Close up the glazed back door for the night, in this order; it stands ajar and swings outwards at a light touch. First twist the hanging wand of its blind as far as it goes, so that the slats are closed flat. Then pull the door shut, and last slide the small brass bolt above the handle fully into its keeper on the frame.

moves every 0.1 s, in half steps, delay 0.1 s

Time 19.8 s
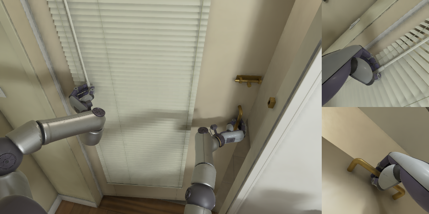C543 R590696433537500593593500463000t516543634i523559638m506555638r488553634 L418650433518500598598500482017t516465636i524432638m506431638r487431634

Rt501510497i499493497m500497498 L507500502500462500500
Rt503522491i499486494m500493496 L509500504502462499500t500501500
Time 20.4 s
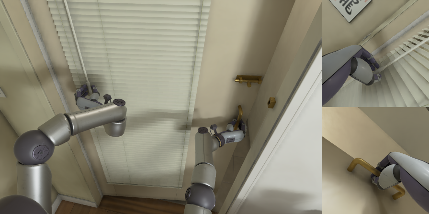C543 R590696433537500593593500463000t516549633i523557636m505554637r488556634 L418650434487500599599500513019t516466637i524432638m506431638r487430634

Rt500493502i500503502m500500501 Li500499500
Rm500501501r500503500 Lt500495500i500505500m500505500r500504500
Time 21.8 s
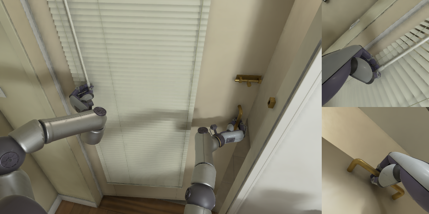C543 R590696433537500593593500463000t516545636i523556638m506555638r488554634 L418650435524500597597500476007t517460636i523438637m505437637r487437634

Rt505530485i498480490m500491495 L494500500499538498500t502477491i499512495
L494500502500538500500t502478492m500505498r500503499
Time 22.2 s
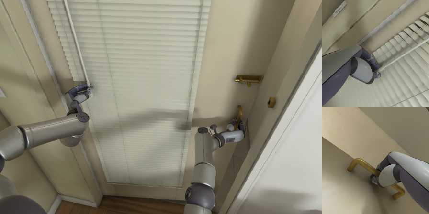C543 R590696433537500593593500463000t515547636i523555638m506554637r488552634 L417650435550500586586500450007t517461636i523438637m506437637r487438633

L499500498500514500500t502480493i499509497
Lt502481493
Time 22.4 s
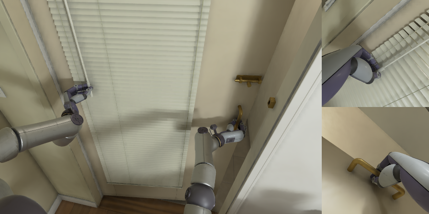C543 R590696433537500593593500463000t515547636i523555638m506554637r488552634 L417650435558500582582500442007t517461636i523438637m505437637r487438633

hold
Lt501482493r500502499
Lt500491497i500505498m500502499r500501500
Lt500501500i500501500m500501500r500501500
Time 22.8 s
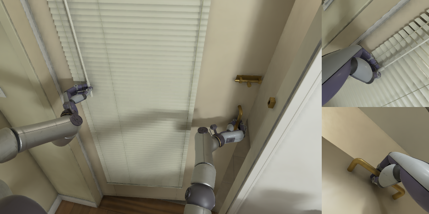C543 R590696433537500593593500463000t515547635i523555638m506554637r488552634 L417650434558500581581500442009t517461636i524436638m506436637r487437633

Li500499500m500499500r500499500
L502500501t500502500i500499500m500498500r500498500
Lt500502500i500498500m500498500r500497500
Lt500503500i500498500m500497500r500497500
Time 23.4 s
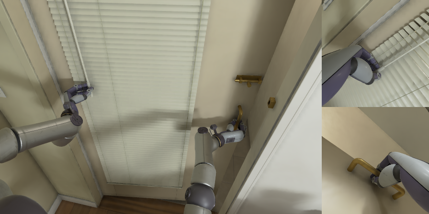C543 R590696433537500593593500463000t515547635i523555638m506554637r488552634 L417650434558500581581500442014t517464636i524434638m505433637r487434633

hold
hold
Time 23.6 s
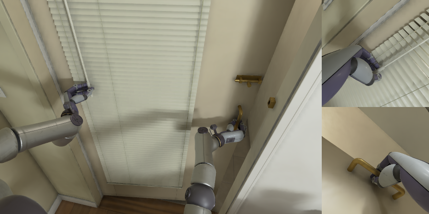C543 R590696433537500593593500463000t515547636i523555638m506553637r488552634 L417650434558500581581500442020t516467636i524430638m506430637r487430633

hold
L498500499
R500500492 L492500488
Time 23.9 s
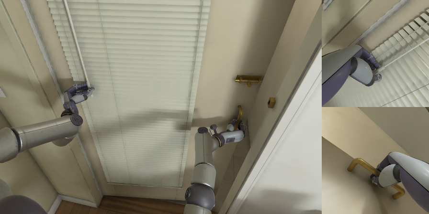C543 R590696433537500593593500463000t515547636i523555638m505553637r488552634 L417650434558500581581500442022t516468636i524429638m506429637r486429634

R499500480 L482500474
R498498461 L476498457
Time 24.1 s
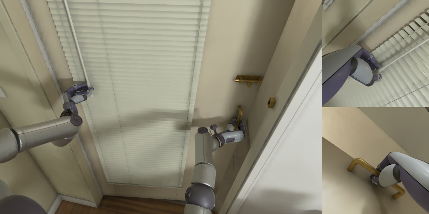C543 R590696432537500593593500463000t516547636i523555638m505553637r488552634 L417650434558500581581500442022t516468636i524429638m506429637r486429634

R497498445 L475500440
R494498433 L479500423
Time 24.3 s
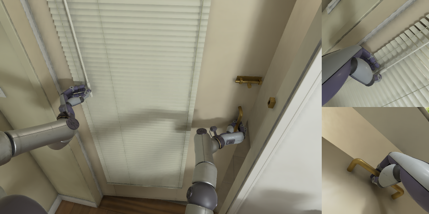C543 R589696429537500593593500463000t516547636i523555638m506553637r488552634 L414650429558500581581500442022t516468636i524429638m505429637r486429634

R493498427 L484500417
R491496430 L485500417
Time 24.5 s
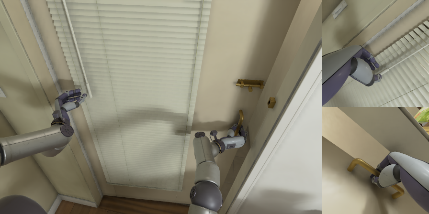C543 R589696423537500593593500463000t516547636i523555638m505553637r488552634 L412650421558500581581500442022t516468636i524429638m506429637r486429634

R491496436 L487500423
R491498444 L491500436
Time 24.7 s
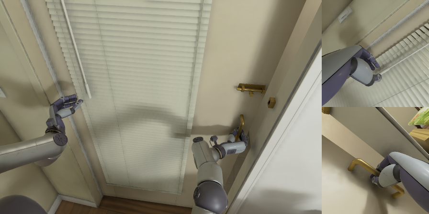C543 R587696415537500593593500463000t516547636i523555638m505553637r488552634 L410650412558500581581500442022t517468636i524429638m505429637r486429634

R493498452 L491500453
R494498462 L496502472
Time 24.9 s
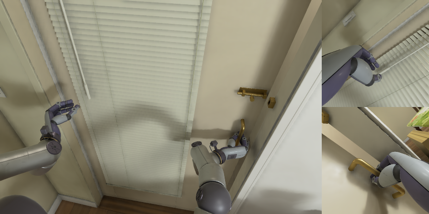C543 R586696409537500593593500463000t516548635i523555638m506553637r488552634 L409650404558500581581500442022t516468636i524429638m506429637r486429634

R496498470
R498498478
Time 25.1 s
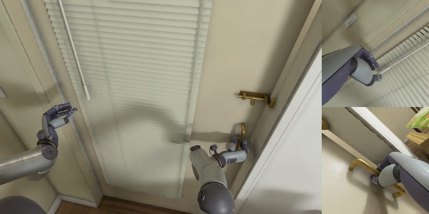C543 R585696404537500593593500463000t515548635i523555638m505553637r488552634 L408650401558500581581500442022t517468636i524429638m505429637r486429634

R500498485
R501498487
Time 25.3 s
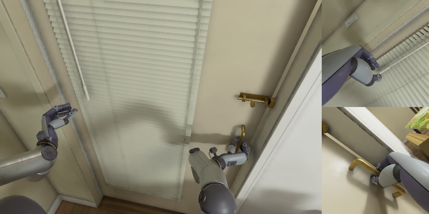C543 R585696402537500593593500463000t515548635i523555638m505553637r488552634 L408650401558500581581500442022t517468636i524429638m505429637r486429634

L500498500
hold
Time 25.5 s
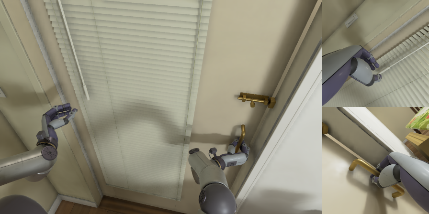C543 R584696401537500593593500463000t516548635i523555638m505553637r488552634 L408650401558500581581500442022t517468636i524429638m506429637r486429634

hold
hold
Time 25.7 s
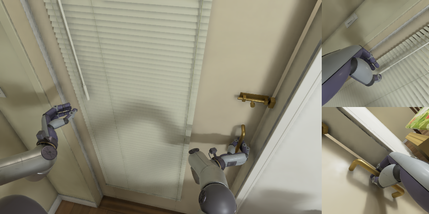C543 R584696401537500593593500463000t516547635i523555638m506553637r488552634 L408650401558500581581500442022t517468636i524429638m506429637r486429634

R501500496t502515494i499490496m500496498 Lt500506501i501494500m500494501r499494500
R499500496t500501500i500501500m500501500 Lt500512501i501488500m500488501r499489500
Rt500499500r500501500 Lt500516500i502484500m500484500r499485500
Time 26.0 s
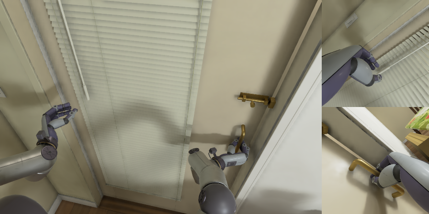C543 R584696401537500593593500463000t516547636i523555638m505553637r488552634 L408650401558500581581500442028t516471637i524426638m506426638r486425634

R498500494t500499500i500501500m500502500r500502500 Lt500514500i501487500m500487500r499487500
R498500492t500499500i500501500m500502500r500503500
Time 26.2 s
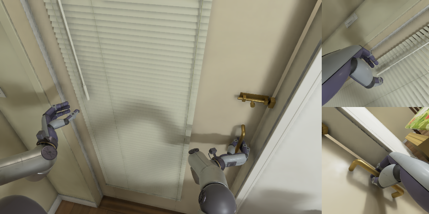C543 R584696401537500593593500463000t516545636i523557638m506555637r488553634 L408650401558500581581500442049t516481637i526415638m506415638r485416634

R494500487t500498500i500502500m500503500r500504500 Lm500497500
R488500472t500491500i501508500m500508500r499510500
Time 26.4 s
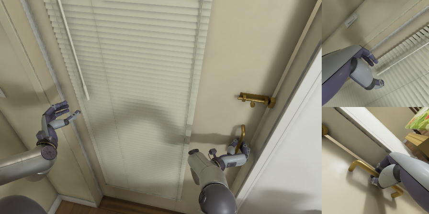C543 R584696400537500593593500463000t516544636i523558638m506556637r488555634 L408650401558500581581500442059t516486637i526411638m506411638r485411634

R481496455t501483499i501512499m500515500r499515501 Lr500499500
R473484439500502500500t501482499i501515500r499512500
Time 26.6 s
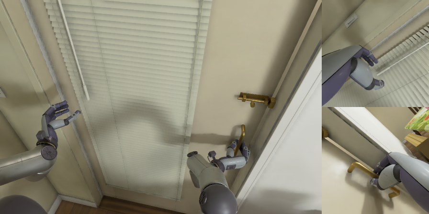C543 R582696396537500593593500463008t516538637i523562638m506561637r487562634 L408650401558500581581500442060t516487637i526411638m505410638r485410634

R467466432500504500500t501486499i501509500m500510500r499510499
R471434454500506500500t500498501m500504501
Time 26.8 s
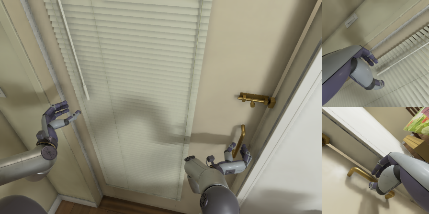C543 R579694389538500593593500462029t516526636i524572638m506570637r487570634 L408650401558500581581500442060t516487637i526411638m506410638r485410634

R479408483500510500500t500505501r500503500
R481396499500510500500t500507501i500499500
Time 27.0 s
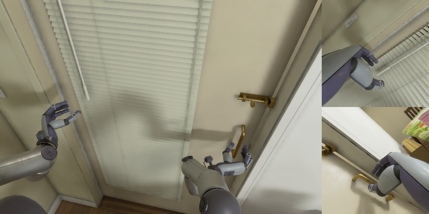C543 R577686385540500592592500460033t516524636i524574638m505573638r486574634 L408650401558500581581500442060t516487637i526411638m506410638r485410634

R484392502500510500500
R485392504500510500500
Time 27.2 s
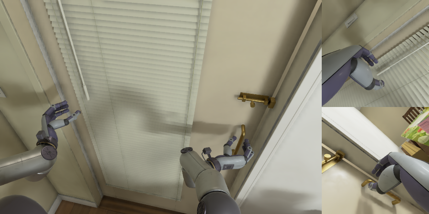C543 R575674384544500590590500456028t517529637i524573638m505573638r486574634 L408650401558500581581500442060t516487637i526411638m506410638r485410634

R485392504500510500500
R486396502500510500500
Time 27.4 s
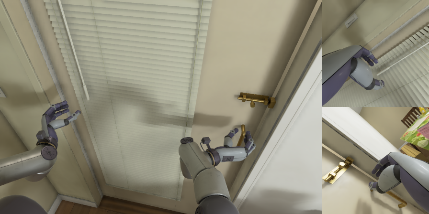C543 R573662385547500588588500453027t517530637i524573638m506573638r486574634 L408650401558500581581500442060t516487637i526411638m505410638r485410634

R486402502500510500500
R487414504502508499500
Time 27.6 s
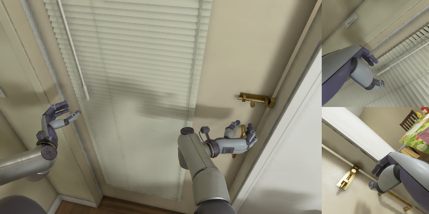C543 R572651385551500586586500449027t517530637i524573638m506573638r486574634 L408650401558500581581500442060t516487637i526411638m506410638r485410634

R490428503502506499500
R494446502500506500500
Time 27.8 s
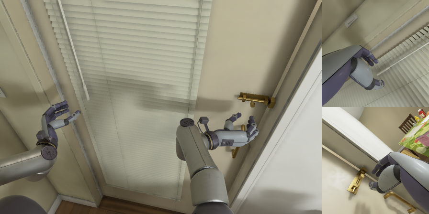C543 R570642385553500585585500447027t517530637i524573638m505573638r486574634 L408650401558500581581500442060t516487637i526411638m505410638r485410634

R496464501
R496482501
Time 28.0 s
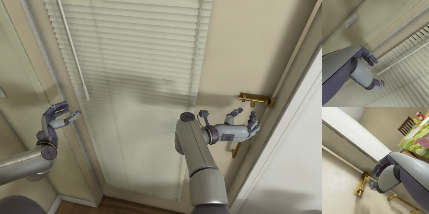C543 R570637385555501583583500445027t517530637i524573638m505573638r486574634 L408650401558500581581500442060t516487637i526411638m506410638r485410634

hold
hold
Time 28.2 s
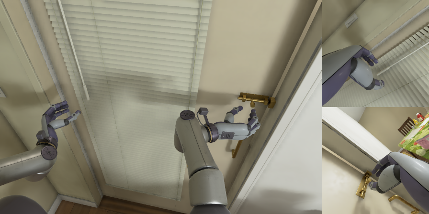C543 R570635385555501583583500445027t517530637i524573638m506573638r486574634 L408650401558500581581500442060t516487637i526411638m505410638r485410634

hold
R505502517t500505500i499494500m500494500r500494500
R508502537
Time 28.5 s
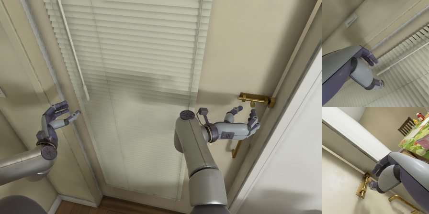C543 R570635385555500583583500445027t517530637i524573638m506573638r486574634 L408650401558500581581500442060t516487637i526411638m505410638r485410634

R508504545i499494500m500494500r501494500
R508502543t500504500i499494500m500494500r501494500
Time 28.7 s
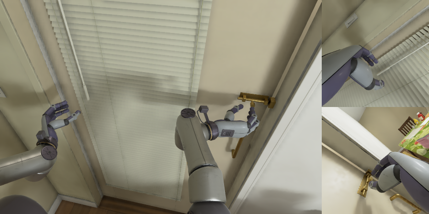C543 R571636389555500583583500445019t517533637i524568638m506569638r487570634 L408650401558500581581500442060t516487637i526411638m505410638r485410634

R508502535t500504500i499494500m500494500r500494500
R507502525t500504500i499494500m500494500r501494500
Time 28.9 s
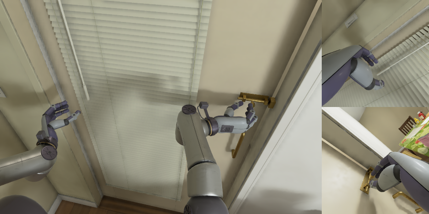C543 R571636394555500583583500445014t517535637i524565638m505565638r487566634 L408650401558500581581500442060t516487637i526411638m505410638r485410634

R513502509t500505500i499494500m500494500r501494500
R518500499t500505500i500495500m500495500r501494500
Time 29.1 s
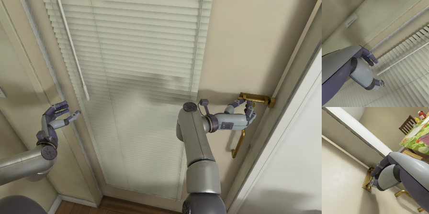C543 R572636397555500583583500445007t517538637i523561638m505561638r487562634 L408650401558500581581500442060t516487637i526411638m505410638r485410634

R527498493t500501499i500497499m500500501
R535500492t501510497i500496498m500501500r501494500
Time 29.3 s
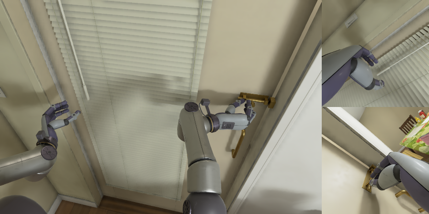C543 R573636397555500584584500445004t517536638i523558639m506556637r488559634 L408650401558500581581500442060t516487637i526411638m505410638r485410634

R541500491t501514496i500497498
R547500489t501518496i500499500
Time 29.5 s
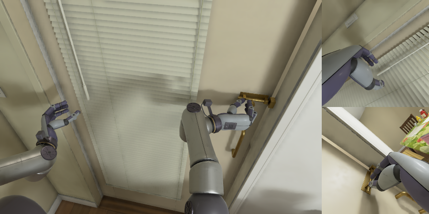C543 R575636396554500584584500446006t517530639i523553637m505551635r488556634 L408650401558500581581500442060t516487637i526411638m505410638r485410634

R553500488t501521495i500501500m500506503 L502500499
R555500487t501525494i500503501
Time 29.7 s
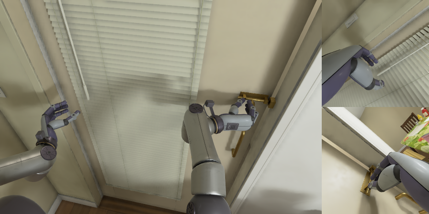C543 R576636396553501585585500447006t517526639i522548634m506548632r488553634 L408650401558500581581500442060t516487637i526411638m505410638r485410634

R551500488
Rt501533493i501506503m500510506
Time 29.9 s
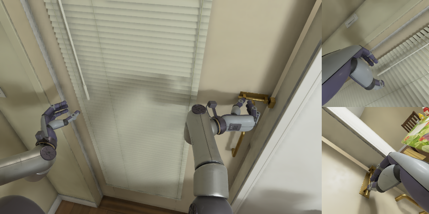C543 R577636396552501586586501448008t517520640i522544632m506545630r488553634 L408650401558500581581500442060t516487637i526411638m505410638r485410634

Rt501535492
R541498491t502537492i500506503m500510506
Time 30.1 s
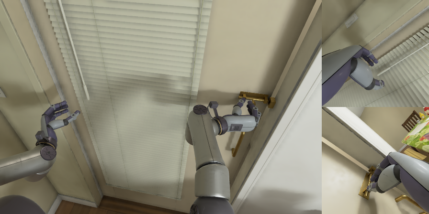C543 R578636395551501586586501449009t517519640i522543632m506545630r488553634 L408650401558500581581500442060t516487637i526411638m506410638r485410634

R539498491t501536492r500501500
R525498493t501527495i501515506m500518508r499509501
R509498495t500512497i503530507m500530508r498523501
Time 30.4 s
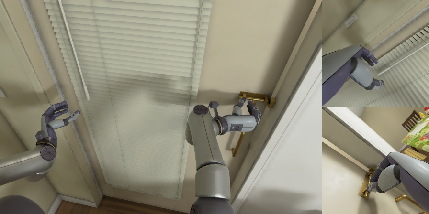C543 R578636395551501586586501449009t517518640i522543631m506544630r488553634 L408650401558500581581500442060t516487637i526411638m505410638r485410634

R494498493t500499497i504539506m500533507r497530500
R484498488t500494498i503535505m500537507 L502500501
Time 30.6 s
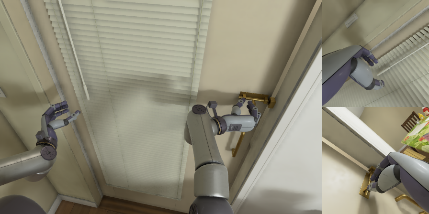C543 R577636395552501585585501448011t517522639i522549633m506550631r487563635 L408650401558500581581500442060t516487637i526411638m505410638r485410634

R481498468t499490499i503529503m500531505 L502500499
R481504445t500496500i503527501m500527504r500504499
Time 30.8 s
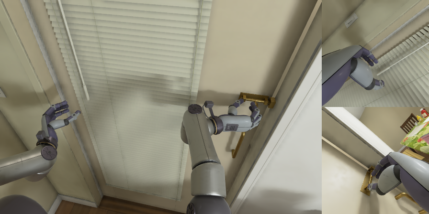C543 R574636395554500584584500446031t517521637i524569636m505568634r485582635 L408650401558500581581500442060t516487637i526411638m506410638r485410634

R479526439500500500500i501516500
R478554442500496500500t500501500i500501500m500499500
